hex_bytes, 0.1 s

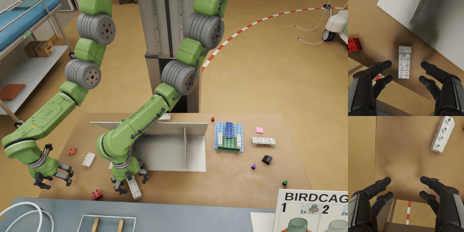R -512 748 377, 0 100 0, 99 0 13, 62, tips 19 -39 146, 18 39 147, -18 39 147, -18 -38 147. L -210 742 359, 1 100 0, 88 -1 48, 62, tips 18 39 146, 18 -39 147, -18 -38 147, -18 38 146. Base. Camera 802, -5 73 68, 100 7 0

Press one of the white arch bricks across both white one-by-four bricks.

80080080080080080081C8008008008008008008008008008008008008057F781080080080081A800800800800800800800800800800800800800800800
